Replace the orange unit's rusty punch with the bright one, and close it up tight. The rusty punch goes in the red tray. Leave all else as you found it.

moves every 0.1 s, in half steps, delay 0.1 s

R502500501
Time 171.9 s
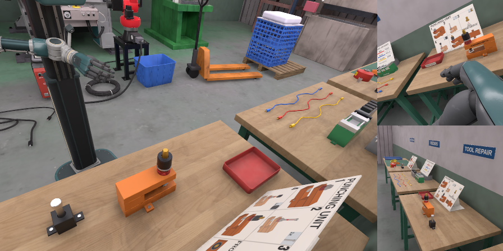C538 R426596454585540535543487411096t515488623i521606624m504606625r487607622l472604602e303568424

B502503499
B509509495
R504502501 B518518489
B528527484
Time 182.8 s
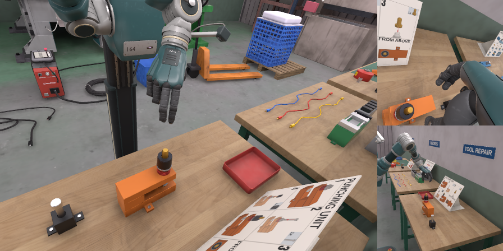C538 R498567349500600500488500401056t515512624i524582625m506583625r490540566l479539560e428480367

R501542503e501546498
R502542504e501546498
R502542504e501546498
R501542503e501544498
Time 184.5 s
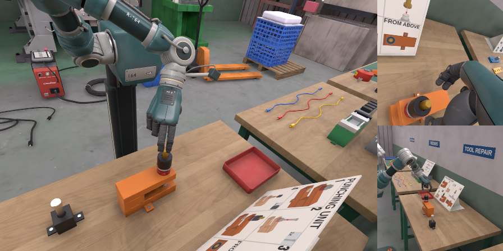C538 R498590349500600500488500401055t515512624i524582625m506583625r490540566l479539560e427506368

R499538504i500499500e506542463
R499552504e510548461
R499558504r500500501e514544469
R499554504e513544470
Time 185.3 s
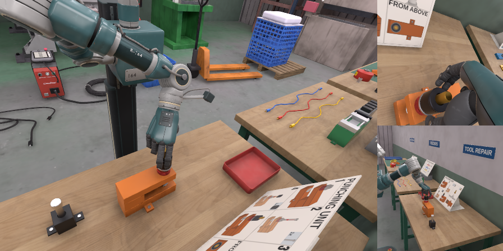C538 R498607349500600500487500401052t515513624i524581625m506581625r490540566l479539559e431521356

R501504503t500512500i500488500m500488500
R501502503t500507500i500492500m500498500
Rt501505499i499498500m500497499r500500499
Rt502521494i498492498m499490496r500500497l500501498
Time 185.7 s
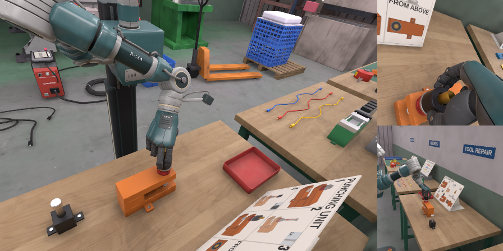C538 R498609349500600500487500401038t515521625i524573626m506576626r490540566l479539559e431522355

Rt504535487i498484495m499482493l501500497
Rt504535487i498482495m499480493r500500497l501501497
R499500504500496500500t504537485i498478494m500476492r500500497l501501498
R499500504500488500500r500500497l500500498
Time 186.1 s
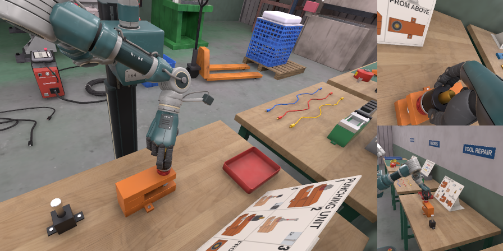C538 R498609349500600500488500401035t515524624i524573625m506575625r490540563l479540556e431522355

R499500504500474500500r500500497l500500498
R502500504500460500500m499477492r500500497l500500498
R502500504500442500500e440522481
R505500503503426499500t498536485m499479493r500501498l500501498e416540474
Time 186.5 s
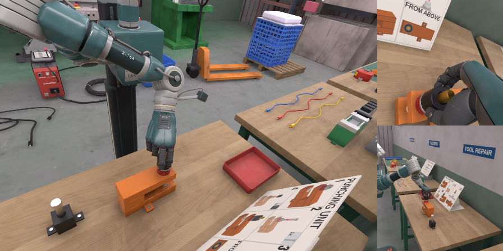C538 R497609349499600500508500400034t521524624i524573625m506573625r491540559l479540554e427522354

R505500503503410499500
R505502506501398498500t494535485i498479494m501482493r499501498l500501498e392554481
R505502506501396498500t494535486i498480495e398560486
R502502504501400498500t496534487i499482495m501482494r499501499
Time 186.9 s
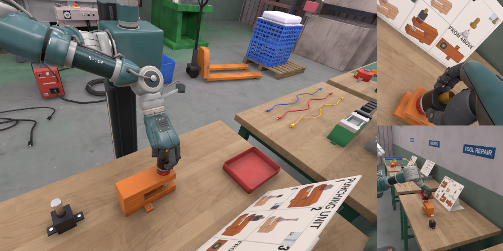C538 R498609349499600500565501424034t516523624i523571625m505573625r490541557l478541551e409530350

R502502501500410500500t501535488i499485496r500502499
R502502501500418500500t503534488i498487496m500483494
R504502501501424498500t504534489i498488497m500483495e473544494
R506502502503424499500t504533489m500484495e478576482
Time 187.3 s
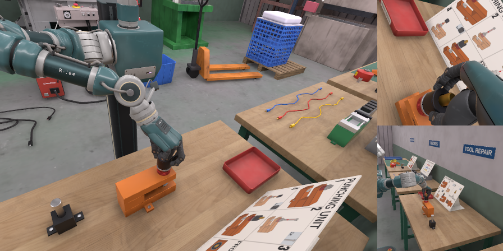C538 R498608350499600499597501475034t512521624i524569625m505573625r490543556l478542551e397538349

R506502502503424499500m501485496
R506502502503422499500t503533489i498490497m501486496
R506502502501414498500m500487496
R508502503501406498500t502532490i498491498
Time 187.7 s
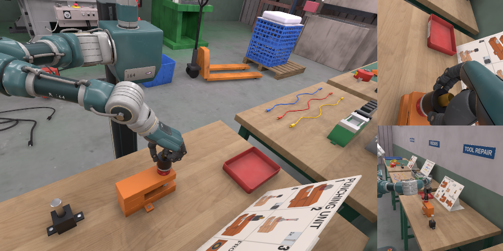C538 R497608349499600500596501528035t514520624i524568624m507571625r490543556l478542551e395550346

R508502503503398499500
R509502504503394499500t500534489i498490498
R509502504504392498500e593518489
R508502506504392498500t501534488i498487496m500487495
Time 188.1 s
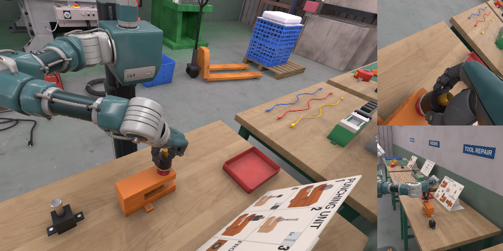C538 R497608349499600499555501584035t518520624i524569625m506570624r490543556l478542551e407557343

R510500507503392499500
R510500507502394501500t499530491i498489497m500489496e599508505
R510500507503422499500t497512498i499495499m500495499e570500507
R509500508501460498500t496499500i500499500m500501500
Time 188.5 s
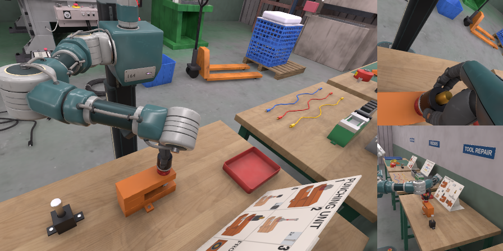C538 R498608349499600500485500599034t524521624i524571625m506570624r490543556l478542551e427559342

R507500507501486498500t494498500i499500500m500502500
Rt494498500i500501500m500503500
R502500504500498500500t496500500i500501500m500503500
Rt498497500i500504500m500505500
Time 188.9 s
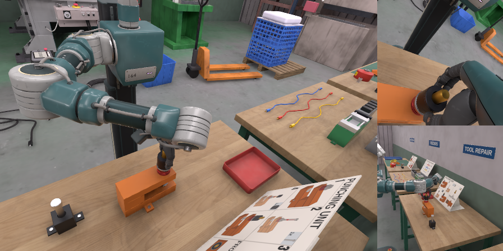C538 R499609350500600500475500597041t519516624i524572625m506572624r490543556l478542551e432559343

Rt497496500i500507500m500505501r500498503l501498503
Rt496497500i500505500m500505501r500498506l500498505
R501498503500502500500t497500500r500499504l500499504
R501498503500518500500r500500502l500500502
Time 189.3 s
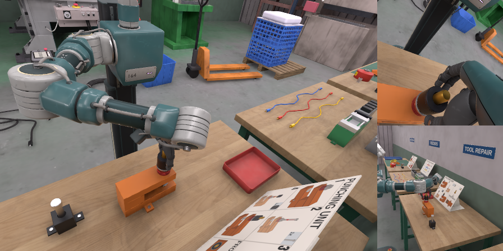C538 R498609349500600500475500597050t516513624i524578625m506578625r490541560l478540555e431559343

R501500503498540499500r500500502l500500502
R497500501497570501500t500501500e441500494
R497500501497594501500r500500502
R499498502498608499500r500500502l501500502e401496500
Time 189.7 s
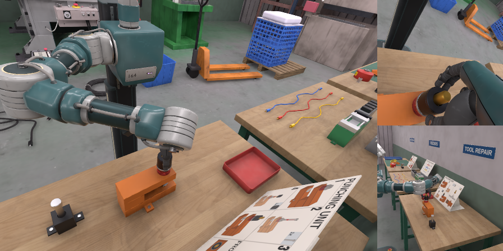C538 R498609349499600499510501600049t515514624i524578625m506579625r490541563l478540557e424559342

R499498502499614497500r500500502e396490506
R499498502498614499500r500500502
R498500503498614499500l500500501e413476518
R501498503498604499500r500499501e430462520
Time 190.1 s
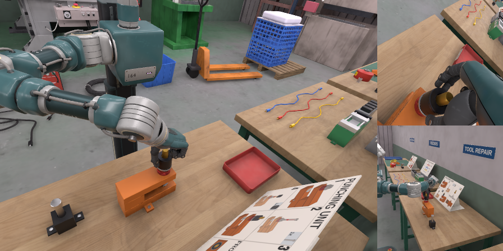C538 R498609349499600500578501563049t515514624i524578625m506579625r490541565l479539559e404557343

R501498503499592497500e452452520
R501498503497582498500
R501498503498578499500
R501498503498578499500
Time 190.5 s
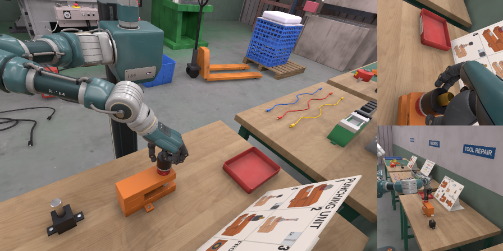C538 R498609349500600500600500504049t515514624i524578625m506579625r490540566l479539559e394548347

R499500504498578499500e506486502
R499498504498582499500
R501498503498586499500
R503496502498592499500
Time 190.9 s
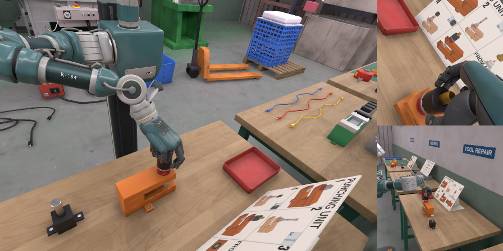C538 R497609349500600501587500450049t515514624i524578625m506579625r490540566l479539559e396544348

R505498503497602501500e586476491
R504498505497610501500
R502498504497614501500e617472503
R502498504499614502500
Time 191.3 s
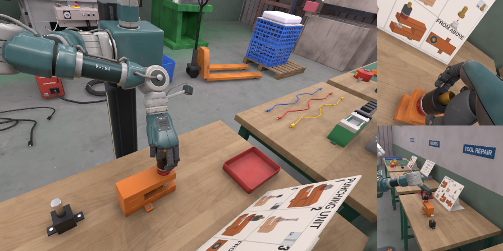C538 R498609349501600500532500405049t515514624i524578625m506579625r490540566l479539559e411539346

R501498503499614502500e610490513
R501500506499606502500
R500500507499588502500e572490518
R500500507501562503500t500505500i500495500m500495500e552482519
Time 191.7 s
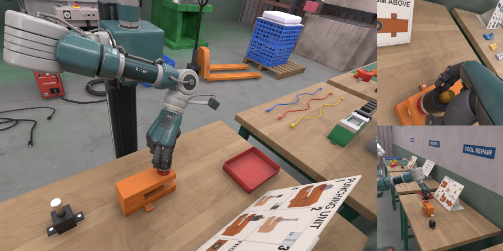C538 R498609349501600500458500409049t515514624i524578625m506579625r490540566l479539559e432537348

R499498504501536503500t500510500m500499500
Rt500501500i499500500
R501500506500500500500t500507499i499496500m500495499r500501499
R501498506500482500500t501519495i498489498m500489497r500500497l500500498
